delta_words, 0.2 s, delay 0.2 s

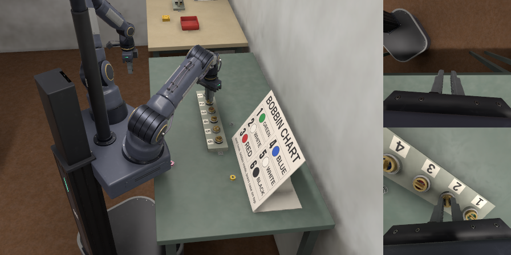R 92 1098 1524, 0 100 0, -72 0 69, 15. L -306 993 1620, 0 100 0, -2 0 100, 15. Base. Camera 1155, 0 65 76, 100 0 0

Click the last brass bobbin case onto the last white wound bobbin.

R left 3 up 19 near 3 tipaway 0 L right 0 tipaway 0 B500500500
